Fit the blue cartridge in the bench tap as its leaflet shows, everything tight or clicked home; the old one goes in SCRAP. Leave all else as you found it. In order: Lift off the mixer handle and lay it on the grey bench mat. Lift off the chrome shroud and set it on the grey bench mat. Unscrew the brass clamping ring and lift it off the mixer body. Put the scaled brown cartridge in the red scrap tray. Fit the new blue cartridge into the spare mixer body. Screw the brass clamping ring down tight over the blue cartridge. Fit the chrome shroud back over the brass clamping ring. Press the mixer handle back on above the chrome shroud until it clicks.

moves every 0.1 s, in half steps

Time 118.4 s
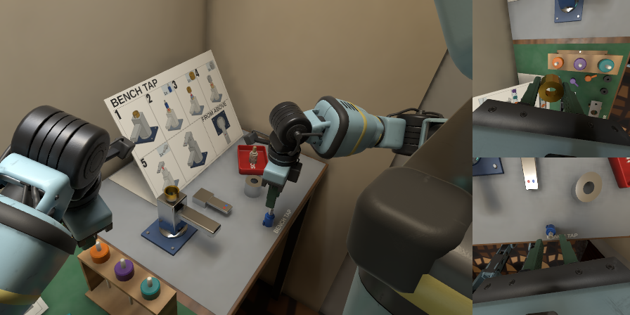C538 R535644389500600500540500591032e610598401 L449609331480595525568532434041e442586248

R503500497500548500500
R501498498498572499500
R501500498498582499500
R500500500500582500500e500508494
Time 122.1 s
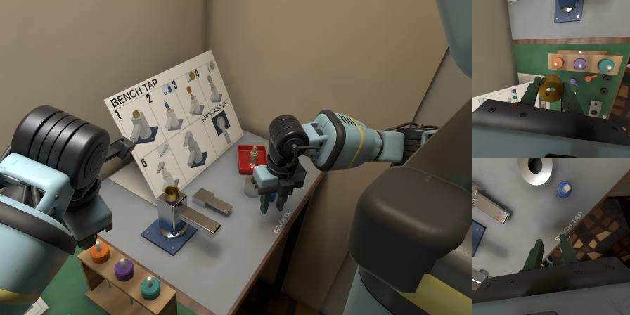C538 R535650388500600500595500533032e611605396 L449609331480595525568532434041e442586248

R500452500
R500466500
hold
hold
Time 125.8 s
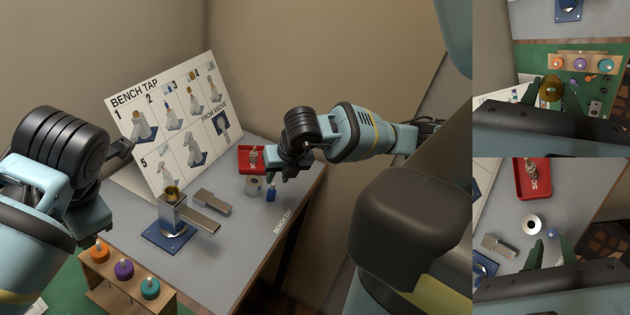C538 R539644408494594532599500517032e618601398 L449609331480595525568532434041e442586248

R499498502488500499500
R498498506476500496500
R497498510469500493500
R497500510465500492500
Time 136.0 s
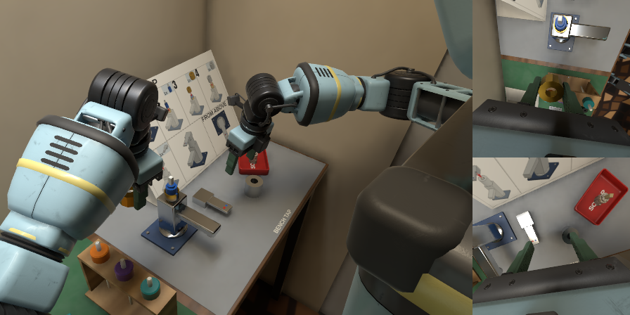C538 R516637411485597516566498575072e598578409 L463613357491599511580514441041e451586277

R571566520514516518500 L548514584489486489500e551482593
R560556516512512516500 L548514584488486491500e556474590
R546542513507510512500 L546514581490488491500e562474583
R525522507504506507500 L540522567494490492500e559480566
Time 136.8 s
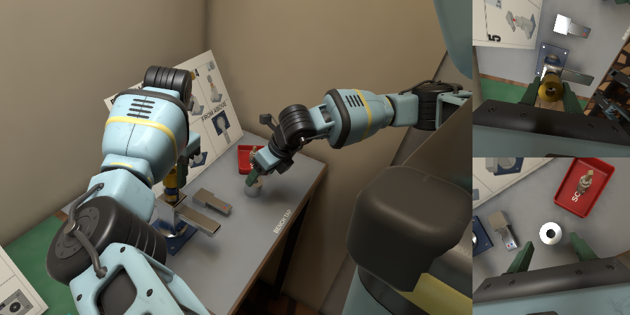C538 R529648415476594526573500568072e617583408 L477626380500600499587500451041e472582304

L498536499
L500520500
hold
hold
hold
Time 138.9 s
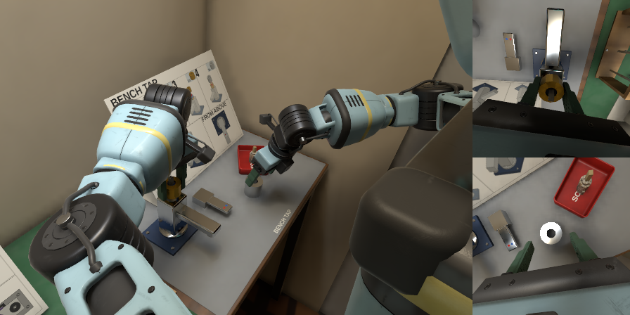C538 R529648415476594526573500568072e617583407 L476633379500600501427500432041e469579302

L500504500498610499500
L500504500498610499500
L500504500498610499500e497486503
L500504500498610501500
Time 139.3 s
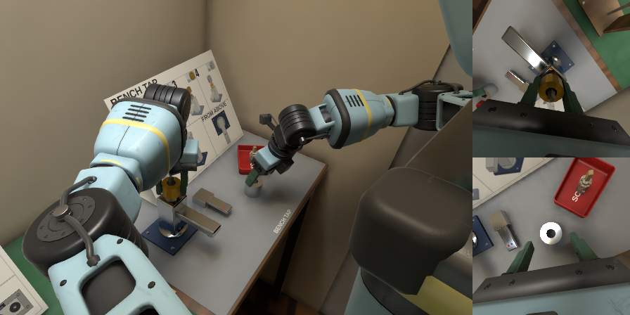C538 R529648415476594526573500568072e617583407 L476633379500600501400500508041e468577302

L500504500498608501500
L500504500498608501500
L500504500498610499500
L502504501500610500500e497488503
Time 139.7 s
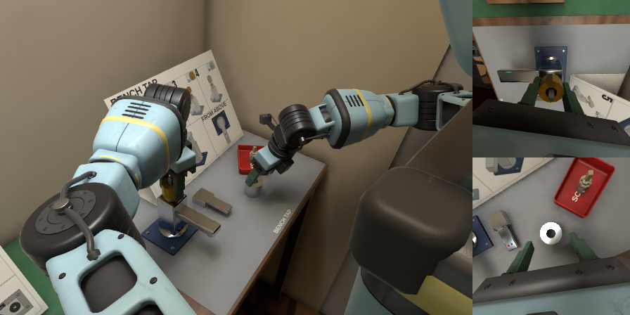C538 R529648415476594526573500568072e617583407 L476633379500600500437500578041e467576302

L502504501500608500500
L502504501498610499500
L502504501498610499500
L502504501500610500500
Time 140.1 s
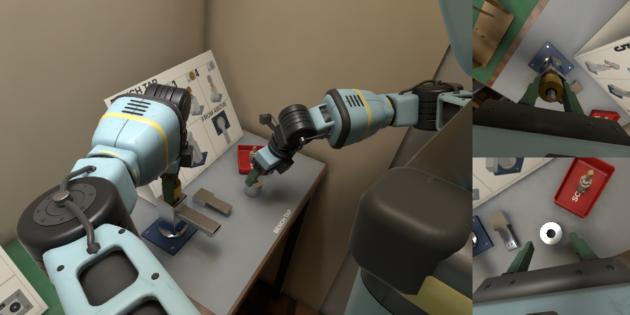C538 R529648415476594526573500568072e617583407 L476633380500600501514499599041e467574302

L502504501498610499500
L502504499498610499500e498490501
L502504499498608499500
L502504499498610499500
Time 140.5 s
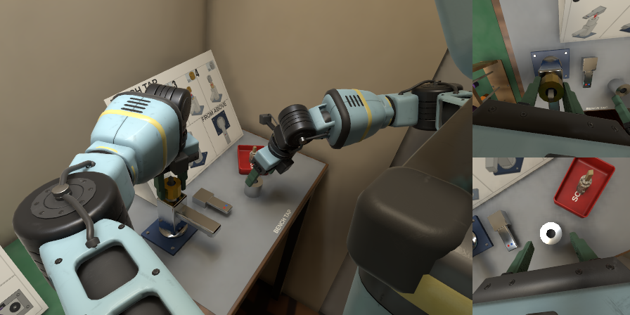C538 R529648415476594526573500568072e617583408 L476633380500600501582500557041e466572303

L502504499498610499500
L502506499498602499513
L501506498498564499500
L500502500
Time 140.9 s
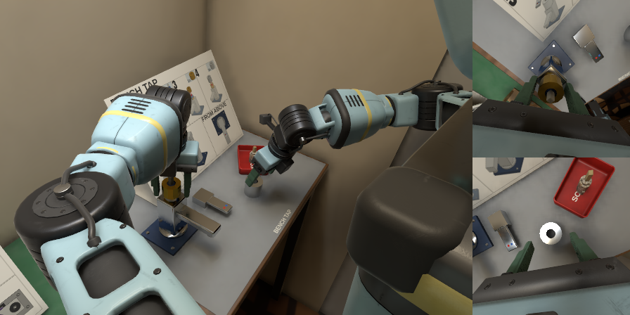C538 R529648415476594526573500568072e617583408 L476634379500600500600500501054e466572303

L500498500500504500500
hold
hold
hold
L500500500500454500500e499496502
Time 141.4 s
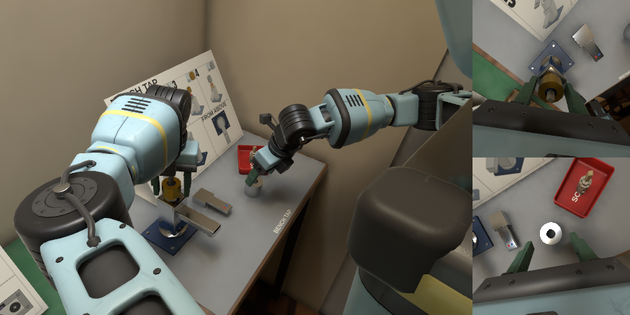C538 R529648415476594526573500568072e617583408 L476633379500600500600500500054e466572303

L500500500500408500500
L500500500500392500500
L500502500500392500500
L500500500499392502500e502502501
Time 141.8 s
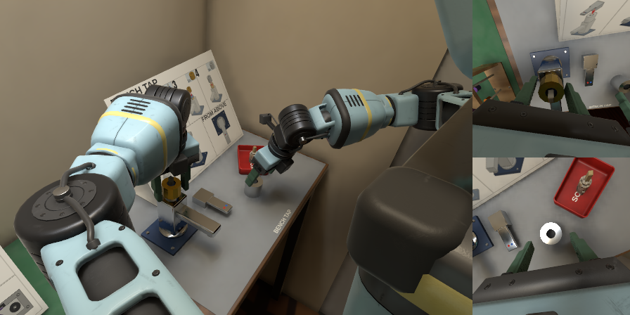C538 R529648415476594526573500568072e617583408 L476634379501600500573499568054e466573302

L500500500499390502500
L500500500500390500500
L500502500500392500500
L500500500500392500500e502504501
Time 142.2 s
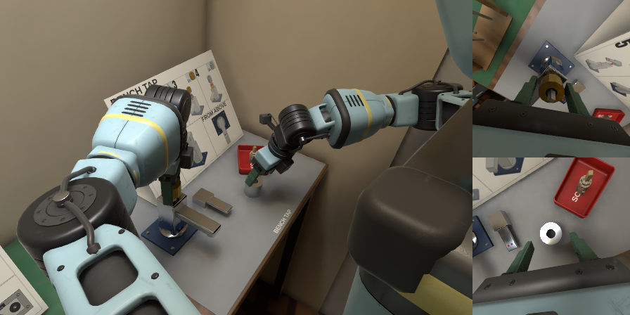C538 R529648415476594526573500568072e617583408 L476634379500600500499500600054e467574302

L500500500499392502500
L500500500499392502500
L502502501500392500500
L500500500502390501500e500506500
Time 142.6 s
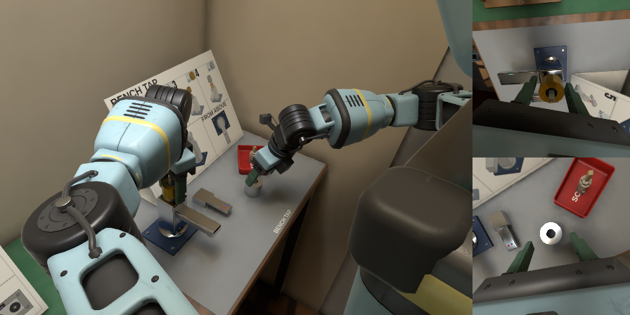C538 R529648415476594526573500568072e617583407 L476634380500600500426500568054e468576302

L500500500500392500500
L498498499500392500500
L500500500500392500500
L500500500500392500500
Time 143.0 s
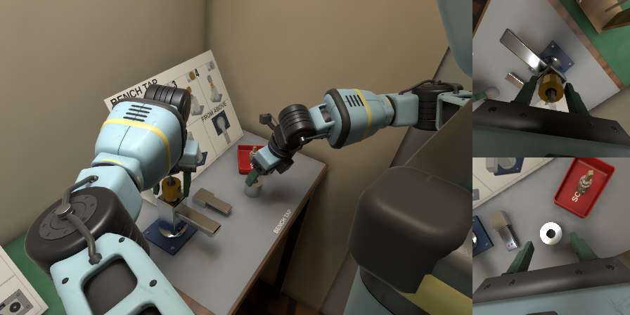C538 R529648415476594526573500568072e617583407 L476633379500600500400500492054e468578302

L502500501500392500500e502506501
L500500500499390502500
L500500500499390502500
L500500500500392500500
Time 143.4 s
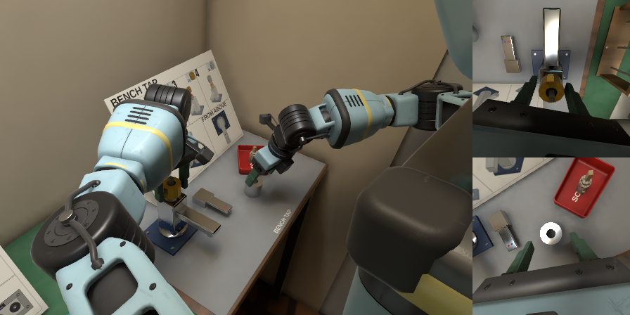C538 R529648415476594526573500568072e617583408 L476633379500600499438500421054e469580302

L500500500502392501500
L500500500502392501500e502508499
L500500500500392500500
L498500499500390500500
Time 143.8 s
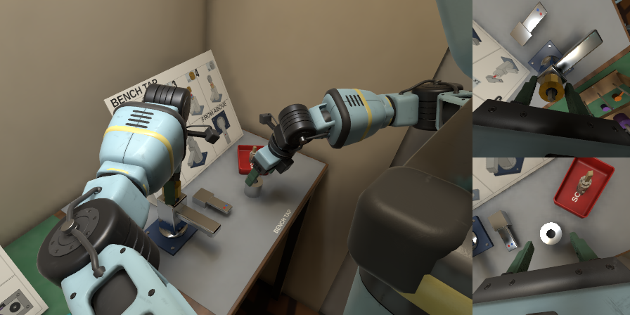C538 R529648415476594526573500568072e617583408 L476633380500600500515500401054e470582302

L500502500500390500500
L500500500499392502500e506510502
L502500501499400502500
L500500500500438500500
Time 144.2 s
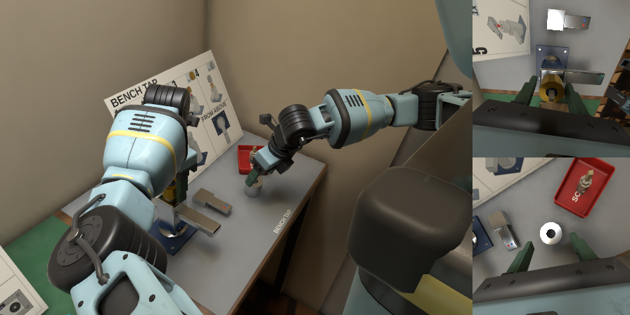C538 R529648415476594526573500568072e617583408 L476633379500600500582500442054e472585303

L500500500500478500500
hold
L500500500500500500460
L500500500502502501460
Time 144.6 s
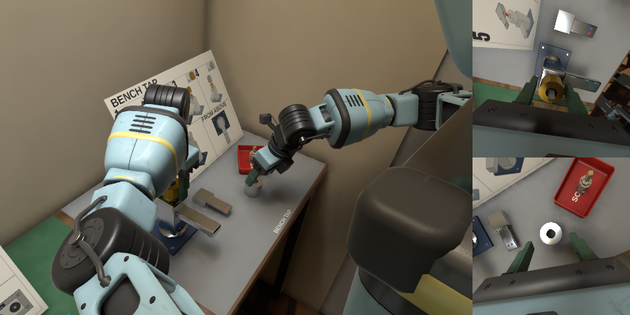C538 R529648415476594526573500568072e617583408 L476633379500600499587499451045e472585303

L500500500502502501460
L500500500500500500490
L500500500500500500490
L500500500500500500490
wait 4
L500500500500546500500
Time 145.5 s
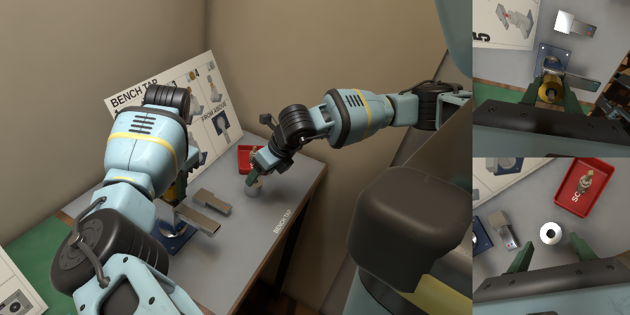C538 R529648415476594526573500568072e617583408 L476633379500600500587500451041e472585302

L500500500500592500500
L500500500500608500500
L500500500500608500500e490482499
L500500500498608499500
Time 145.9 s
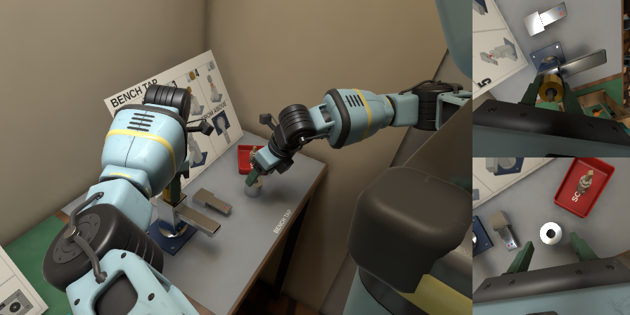C538 R529648415476594526573500568072e617583408 L476633379500600500530500405041e470583302

L500500500498608499500
L500500500498608499500
L500500500498610499500
L500500500498610499500e493484502
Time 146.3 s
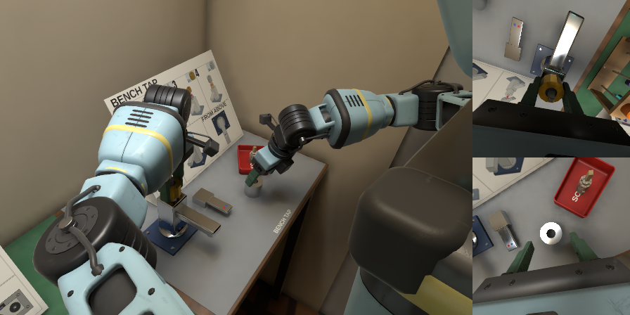C538 R529648415476594526573500568072e617583407 L476633379500600500450500413041e469580302

L500500500498608499500
L500500500498608499500
L500500500498608499500
L500500500500608500500
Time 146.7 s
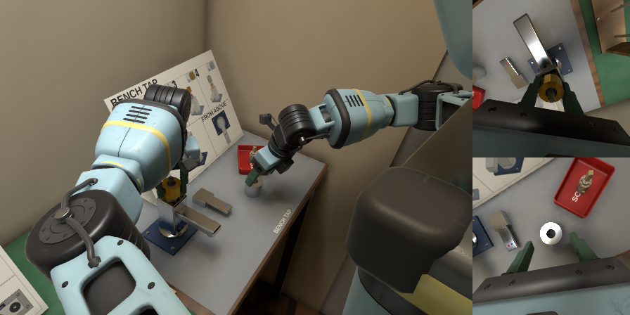C538 R529648415476594526573500568072e617583408 L476633379500600500403500477041e468578302

L500500500500608500500e498486501
L500500500498610499500
L500502500498610499500
L502502501500608500500
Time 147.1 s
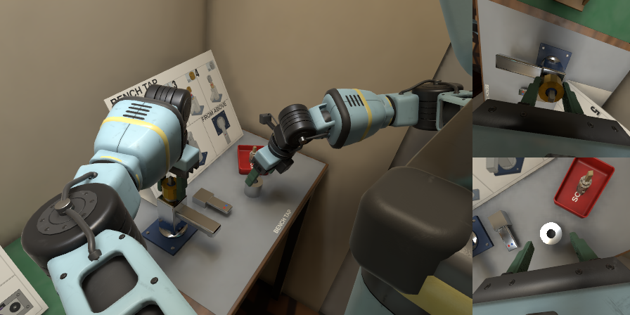C538 R529648415476594526573500568072e617583407 L476633379500600500417500556041e468576302

L502502501500608500500
L502502501498608499500e495488503
L502502501498610499500
L502502501498610499500
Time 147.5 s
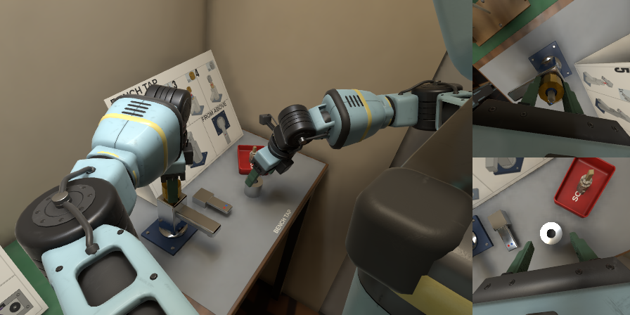C538 R529648414476594526573500568072e617583408 L476633380500600501484499599041e466574302

L502502501498608499500
L502502501498608499500
L502502499498608499500e501490502
L502502499498610499500
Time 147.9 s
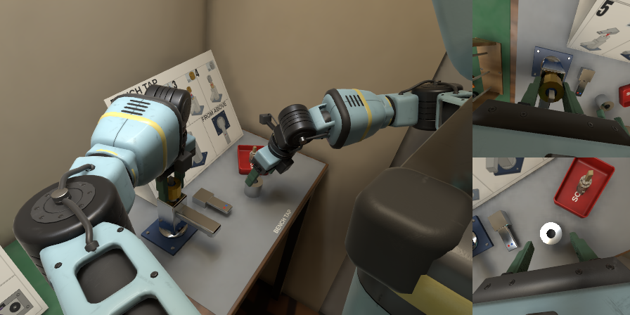C538 R529648415476594526573500568072e617583408 L476633380500600501561499579041e466572302

L502502499498610499500
L502502499498610499500
L502502499498600499513
L501502498498564499500
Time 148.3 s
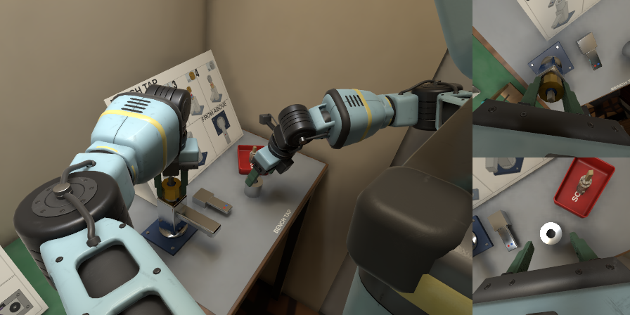C538 R529648415476594526573500568072e617583408 L476634380500600500599500510046e466572303

L500500500
hold
hold
hold
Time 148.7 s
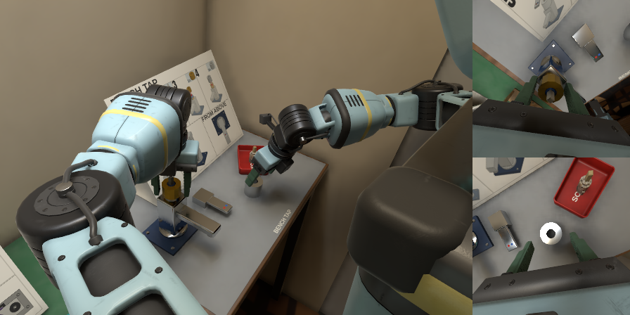C538 R529648415476594526573500568072e617583408 L476634380500600500600500501054e467572303

L500500500500454500500e498496499
L500500500502408501500
L500500500501392502500
L500500500500392500500
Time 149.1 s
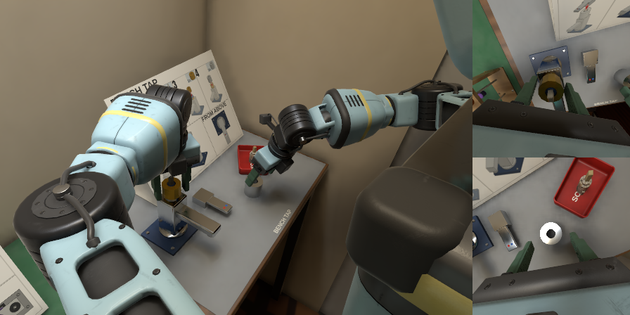C538 R529648415476594526573500568072e617583408 L476633380500600500580500561054e466572303

L500502500500392500500e502502501
L498502499500392500500
L500498500500392500500
L500500500500392500500
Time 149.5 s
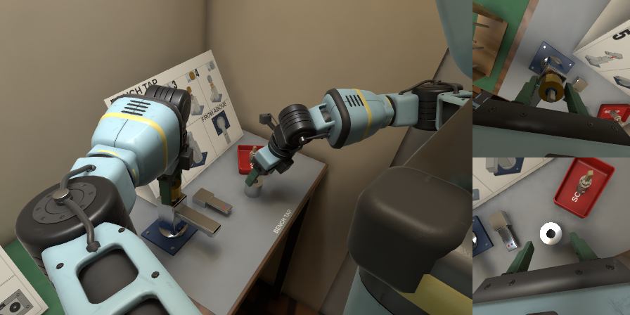C538 R529648415476594526573500568072e617583408 L476634380500600501510499600054e467573302

L500500500499392502500
L500500500499390502500e502504501
L500500500500390500500
L500500500500392500500
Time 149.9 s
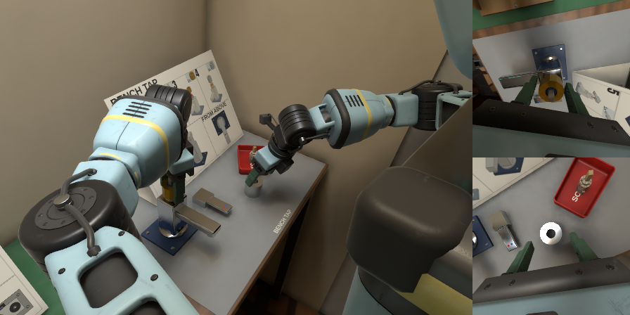C538 R529648415476594526573500568072e617583408 L476634380500600500433500574054e467575302

L500502500500392500500
L500500500500392500500e502504501
L500500500500392500500
L500500500499392502500
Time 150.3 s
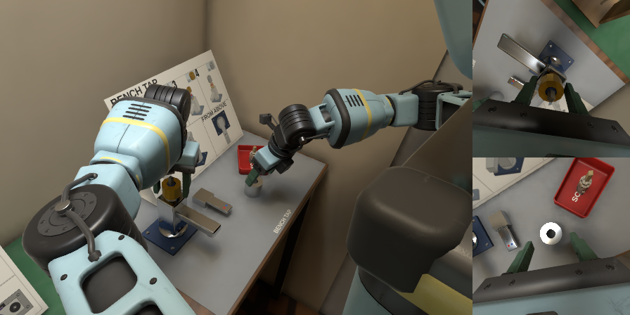C538 R529648415476594526573500568072e617583408 L476634380500600500400500502054e468576302

L501502498500392500500
L500500500502392501500
L500500500500392500500e504506501
L502500501500392500500
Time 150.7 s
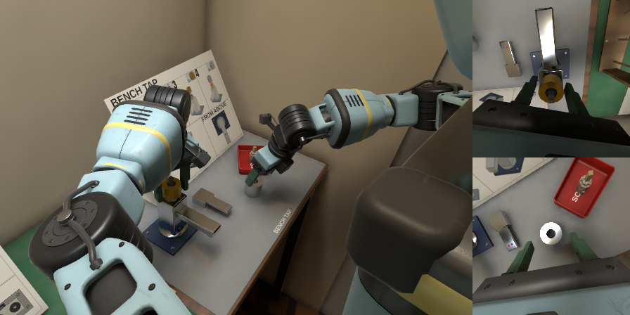C538 R529648415476594526573500568072e617583408 L476634379500600500430500428054e469579302

L500498500499390502500
L500500500500392500500
L500500500502392501500e504508499
L500502500500390500500
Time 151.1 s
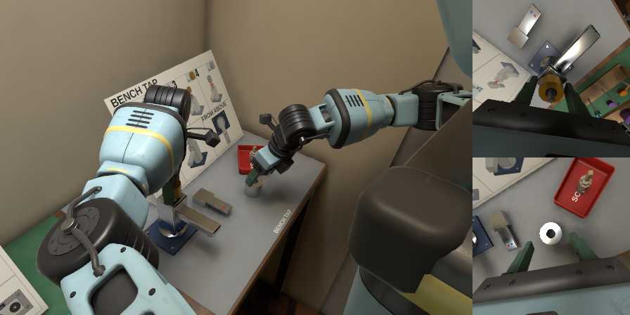C538 R529648415476594526573500568072e617583408 L476633379500600500505500400054e470581302

L498500499500392500500
L500502500500392500500
L499500502499392502500
L500500500499400502500e504510501
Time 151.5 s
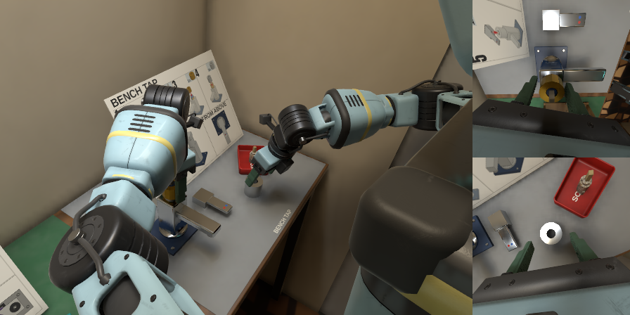C538 R529648415476594526573500568072e617583407 L476634380500600500576499435054e472584302

L500500500499438502500
L498500499502478501500
L500498500502496501500
L500500500500500500460
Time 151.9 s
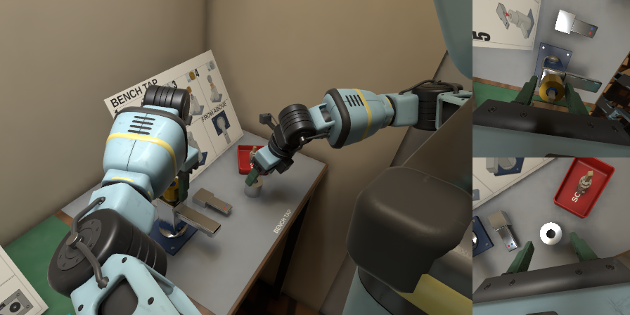C538 R529648415476594526573500568072e617583408 L476634379500600500587500451054e472585302

L502500501500500500460
L500500500500500500460
L500500500500500500460
L500500500500500500490
L500500500500500500490
L500500500500500500490
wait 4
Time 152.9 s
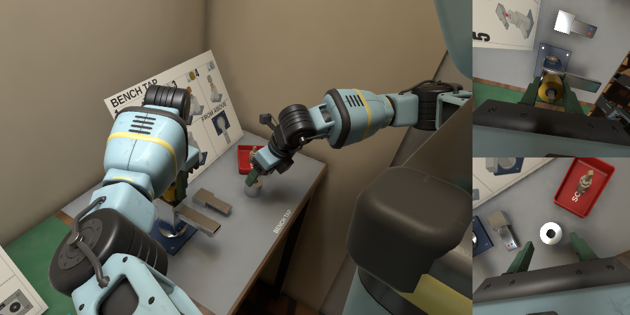C538 R529648415476594526573500568072e617583408 L476634379500600500587500451042e472585302

R495522505 L500500500500546500500
R491544510 L500500500500592500500
R491550510 L500500500498608499500
R489542509 L500502500498608499500e492482500
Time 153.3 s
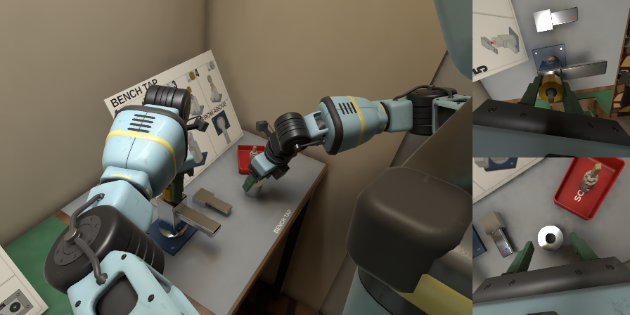C538 R527655416476594526573500569072e615586407 L476634379500600500549500413042e471584302

R491536510 L500502500498608499500
R494530509499500502460 L500502500498610499500
R496518505499500502460 L500502500498608499500
R499506502500500500460 L500502500498608499500
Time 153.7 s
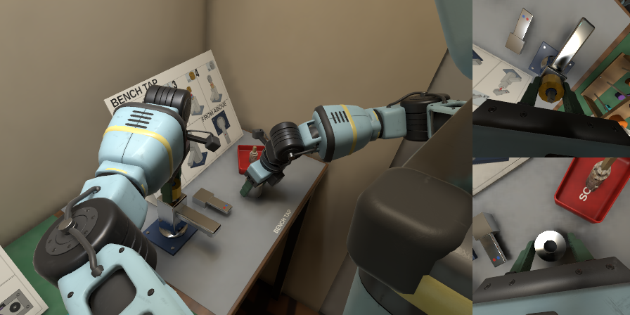C538 R526662418476594526573500569057e613589405 L476634379500600501470500405042e469581302

R499500502500500500460 L500502500498610499500e495484503
R500500500500500500490 L500502500498610499500
R500500500500500500490 L500502500498608499500
R500500500500500500490 L500502500498608499500
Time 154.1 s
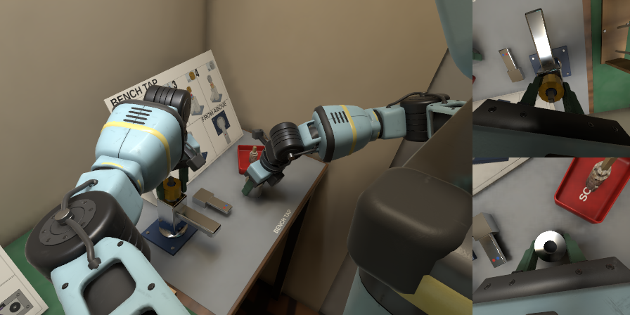C538 R526662418476594526573500569049e613589405 L476634379500600501410500457042e468578302

L500502500498610499500
L500502500498608499500e499486504
L500502500498608499500
L500502500500608500500
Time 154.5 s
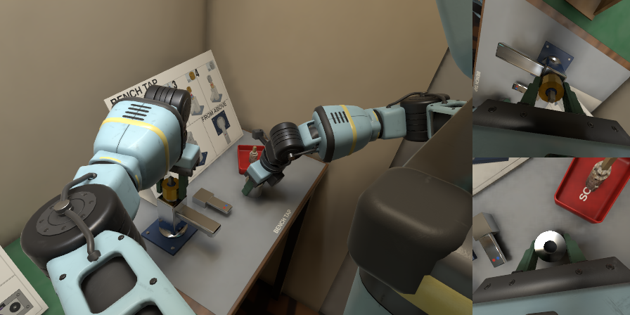C538 R526662418476594526573500569049e613589405 L476634379500600500407500537042e467576302

L502502501500610500500
L502502501500610500500
L502502501500610500500e499488502
L502502501498608499500
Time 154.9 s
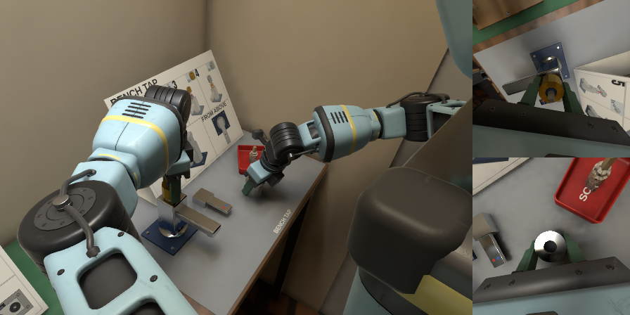C538 R526662418476594526573500569049e613589405 L476634379500600501465499594042e467574302

L502502501498608499500
R500500500 L502502501498608499500
L502502501498608499500
L502502499498610499500e497490503
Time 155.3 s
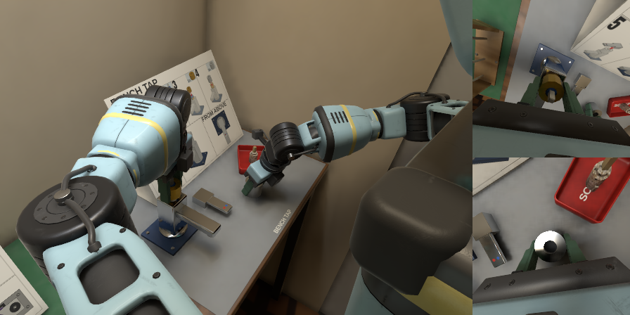C538 R526662418476594526573500569049e612589405 L476634380500600501544499590042e467573302

L502502499498610499500
L502502499498608499500
L502502499498608499500
L502502499498602499512
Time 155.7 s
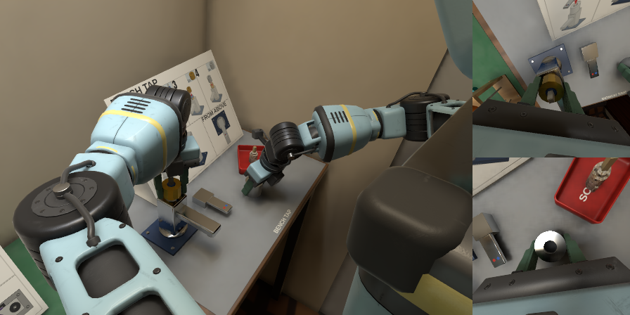C538 R526662418476594526573500569049e613589405 L476634380500600501596500529042e466572303

L501502498498564499500
L500500500500522500500
hold
hold
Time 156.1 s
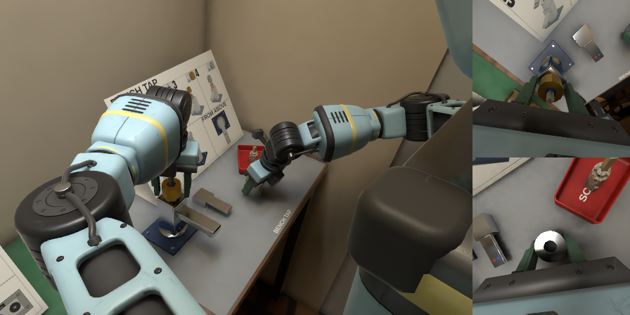C538 R526662418476594526573500569049e613589405 L476634380500600500600500500054e466572303

hold
R498470501 L500500500500456500500e499496502
R492438506500496500500 L500500500500412500500
R477422516500490500500 L500500500500398500500
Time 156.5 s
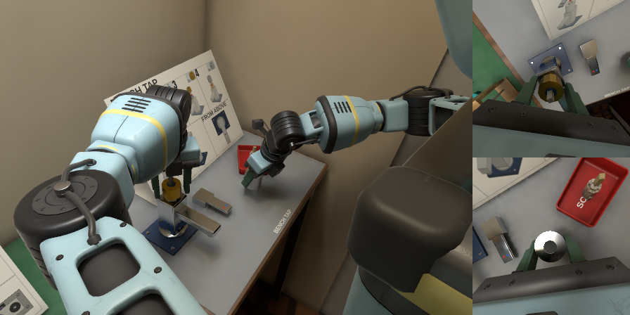C538 R524653419475593525571500570049e613586407 L476634380500600501591500542054e466571303

R464420525499486498500 L501502498500396500500
R456416532501484498500 L500502500499396502500
R456414532500482500500 L498500499500396500500e502500501
R458416532500482500500 L500500500500398500500
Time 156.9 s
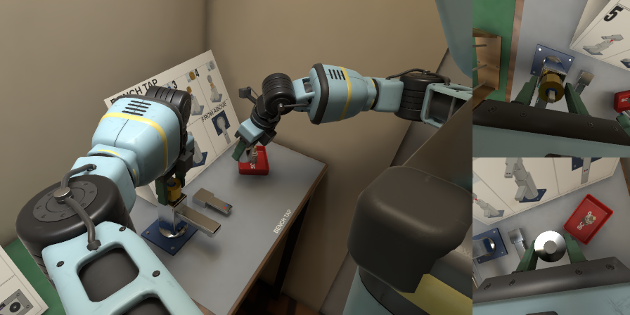C538 R515634426473594522562500579049e607579409 L476634379500600500535500594054e467573302

R460418531500484500500 L500498500499398502500
R466434524500488500500 L500504500500396500500
R474448520501490502500 L500502500500396500500
R485472510 L500500500500396500500e498502499
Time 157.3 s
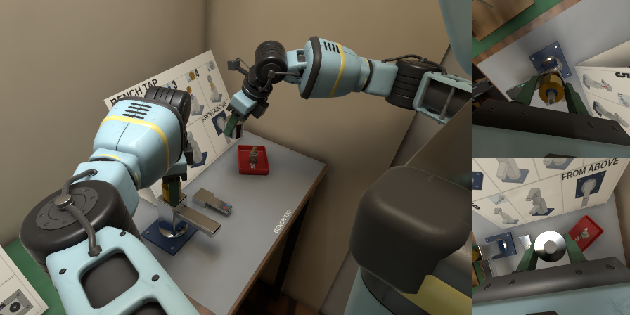C538 R508621431470593520555500584049e601573410 L476634379500600500459500591054e467575302

R495490503500498500500 L502498501500396500500
L500498500499396502500
L500500500499396502500
L500500500500398500500
